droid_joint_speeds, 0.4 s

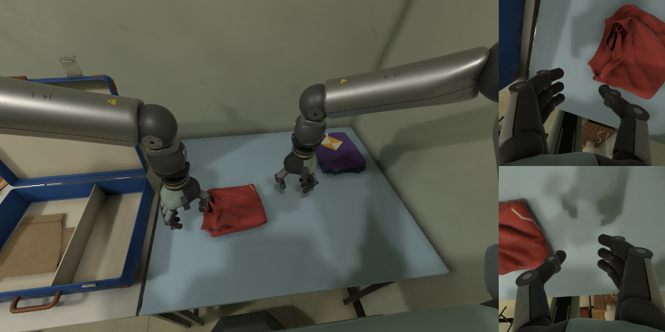R joints 110 34 -127 105 -61 10 -110, 520 -202 872, 0 1 -100, -3 -100 -1, 50, tips 0 -35 145, 23 33 147, 0 33 147, -23 33 147. L joints 111 27 -120 118 -65 7 -71, 443 123 895, 0 2 -100, 35 -94 -2, 55, tips 0 36 145, 23 -36 147, 0 -36 147, -23 -35 147. Torso joints 708. Base. Head -7 49. Camera 133 -9 1432, 65 -8 -75, -12 -99 0

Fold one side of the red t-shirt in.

[0.02, 0.07, -0.05, 0.00, 0.00, 0.00, -0.12, 0.57, 0.000, -0.002, 0.000, 0.000, 0.003, 0.000, 0.000, 0.000, 0.000, 0.000, 0.003, 0.000, -0.07, -0.43, -0.04, -0.41, 0.05, 0.09, -0.52, 0.64, 0.000, -0.014, -0.002, 0.000, 0.008, -0.001, 0.000, 0.008, -0.001, 0.000, 0.007, -0.001, 0.000, 0.000, 0.000, 0.000, 0.00, 0.00]
